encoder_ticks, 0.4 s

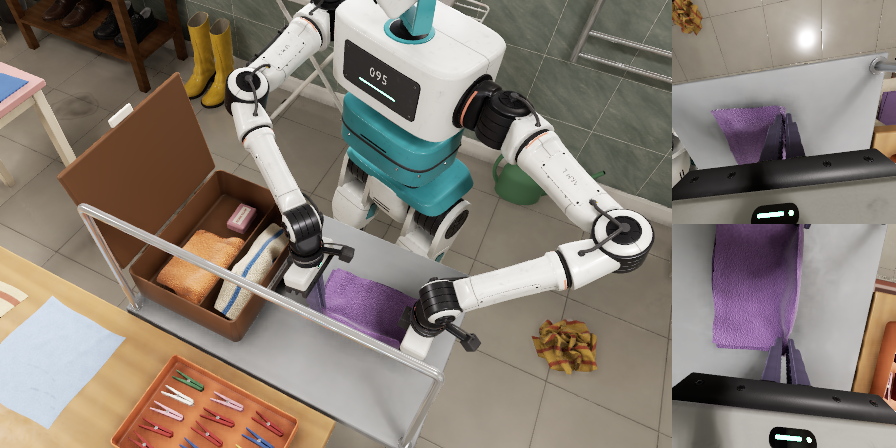R joints 86 -9 -108 66 -84 61 -36, 449 152 41, 1 21 -98, 94 33 8, 9. L joints 95 74 -117 111 -90 66 -36, 378 353 41, -3 -12 -99, 94 34 -6, 6. Torso joints 386. Base. Camera 829 547 1066, -44 -42 -79, -72 69 4
3027,1944,818,2797,1096,2738,1637,9,3128,2894,714,3305,1023,2797,1642,6,386,0,0,2048

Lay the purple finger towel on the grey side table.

3006,1941,813,2767,1079,2705,1613,6,3109,2874,715,3265,1019,2769,1624,4,386,0,0,2048
